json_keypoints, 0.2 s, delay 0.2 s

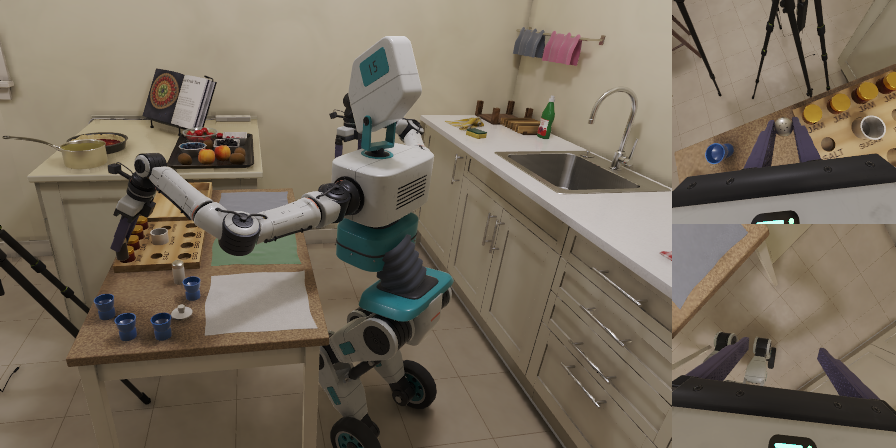R 362 -250 140, 0 0 -100, 0 -100 0, 128. L 447 663 117, 37 26 -89, 58 -82 1, 31. Base. Camera -699 1171 744, 56 -71 -44, -77 -63 4
{"right": {"points": [362.2, -250.0, 260.1, 362.3, -176.1, 140.1, 362.3, -324.1, 140.2]}, "left": {"points": [402.5, 631.6, 224.1, 461.9, 641.7, 117.2, 432.4, 683.3, 116.9]}, "base": [0.0, 0.0, 0.000]}

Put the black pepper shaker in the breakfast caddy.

{"right": {"points": [362.2, -250.1, 259.9, 362.2, -176.1, 139.9, 362.2, -324.1, 139.9]}, "left": {"points": [447.3, 567.4, 230.1, 505.8, 576.4, 123.0, 480.5, 616.7, 123.1]}, "base": [-0.1, 0.0, 0.000]}
